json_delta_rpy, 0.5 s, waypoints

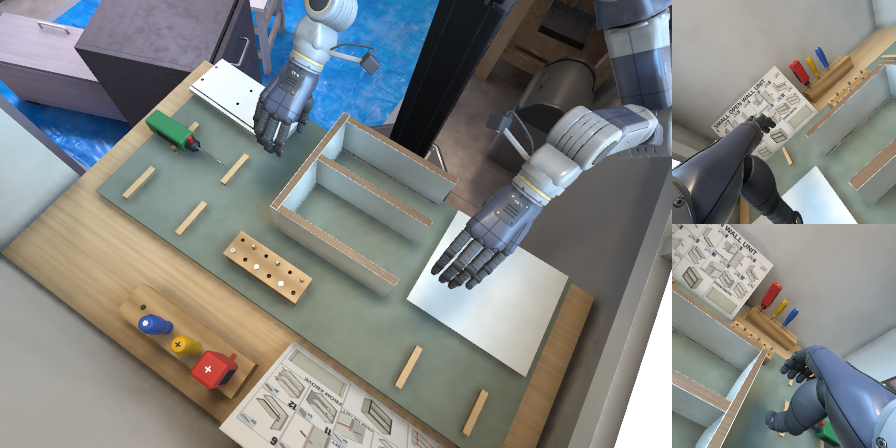R 510 -118 205, 17 0 -98, 98 0 17, 58, tips 15 10 125, 20 83 126, 4 83 126, -13 83 121, -28 85 109. L 521 252 227, 17 -3 -98, -97 17 -18, 96, tips 14 35 108, 21 -128 108, 3 -129 110, -13 -127 108, -31 -121 88. Base. Camera 831 146 840, -33 -14 -93, -55 83 7

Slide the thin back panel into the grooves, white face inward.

{"right": {"position": {"x": -2.6, "y": 22.0, "z": 0.2}, "rotation": {"roll": 0.2, "pitch": 0.5, "yaw": 0.0}, "grip": 0.37, "thumb": {"thumb_x": 0.0, "thumb_y": 12.0, "thumb_z": 0.0}, "index": {"index_x": 0.3, "index_y": -12.7, "index_z": 0.1}, "middle": {"middle_x": 0.0, "middle_y": -8.3, "middle_z": 0.1}, "ring": {"ring_x": 0.0, "ring_y": -7.2, "ring_z": 0.1}, "little": {"little_x": 0.0, "little_y": -7.5, "little_z": 0.2}}, "left": {"position": {"x": -4.8, "y": 24.0, "z": -5.5}, "rotation": {"roll": 1.4, "pitch": 0.4, "yaw": 1.0}, "thumb": {"thumb_x": 1.3, "thumb_y": 1.0, "thumb_z": -2.0}, "index": {"index_x": -0.1, "index_y": -1.2, "index_z": -1.0}, "middle": {"middle_x": 0.1, "middle_y": -1.9, "middle_z": -1.4}, "ring": {"ring_x": 0.0, "ring_y": -4.2, "ring_z": -2.8}, "little": {"little_x": -0.4, "little_y": -3.5, "little_z": -4.5}}}
